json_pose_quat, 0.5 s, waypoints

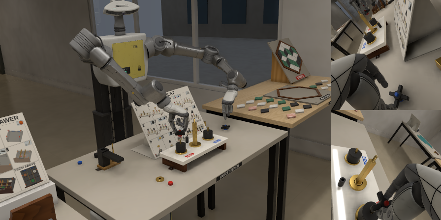R 665 -140 163, 0 -1 -100, 68 73 0, 6, tips 16 34 134, 17 65 135, 7 49 68, -11 46 60. L 543 359 82, 0 0 -100, -37 93 0, 22, tips 14 -24 134, 16 -78 136, 7 -47 80, -11 -44 71. Base. Camera 1693 -1121 717, -72 63 -30, 67 74 -6
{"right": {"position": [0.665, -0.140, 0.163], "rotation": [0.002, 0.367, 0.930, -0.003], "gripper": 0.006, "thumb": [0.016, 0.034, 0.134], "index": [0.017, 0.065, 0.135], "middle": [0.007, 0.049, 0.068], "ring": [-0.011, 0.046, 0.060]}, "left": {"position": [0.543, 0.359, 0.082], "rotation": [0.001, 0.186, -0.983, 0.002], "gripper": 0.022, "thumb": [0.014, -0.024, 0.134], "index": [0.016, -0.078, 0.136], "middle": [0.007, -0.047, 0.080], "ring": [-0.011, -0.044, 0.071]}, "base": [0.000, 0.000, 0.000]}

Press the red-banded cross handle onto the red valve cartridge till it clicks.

{"right": {"position": [0.665, -0.137, 0.150], "rotation": [0.001, 0.364, 0.931, -0.001], "gripper": 0.000, "thumb": [0.021, 0.072, 0.115], "index": [0.025, 0.027, 0.114], "middle": [0.007, 0.048, 0.068]}, "left": {"position": [0.543, 0.358, 0.082], "rotation": [0.001, 0.186, -0.983, 0.001], "gripper": 0.021, "thumb": [0.015, -0.024, 0.134], "index": [0.016, -0.078, 0.135], "middle": [0.006, -0.047, 0.080]}}
